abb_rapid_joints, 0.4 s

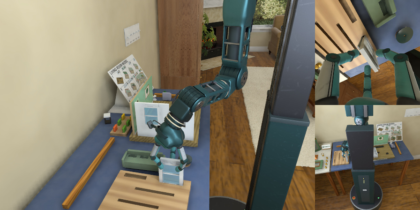R joints -68 -11 109 -21 -63 -146, 221 258 117, 0 0 -100, -78 -62 0, 48, tips 0 -32 152, 28 16 152, -28 16 152. Torso joints 835. Base. Camera 13 805 631, 37 -82 -44, -92 -39 -5
MoveAbsJ [-68.5,-11.4,109.0,-21.3,-63.4,-146.2], vmax, fine, tool0;
g_MoveTo 48.0;
Set_thumb [0.0,-32.1,152.3];
Set_index [28.2,16.3,152.2];
Set_middle [-27.8,16.1,152.1];
Set_torso [834.9];
Set_base [0.0,0.0,0.0];

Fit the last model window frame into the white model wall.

g_MoveTo 18.9;
Set_thumb [0.0,-16.3,152.3];
Set_index [14.6,8.2,152.3];
Set_middle [-14.7,8.5,152.3];
Set_base [-0.1,0.0,0.0];
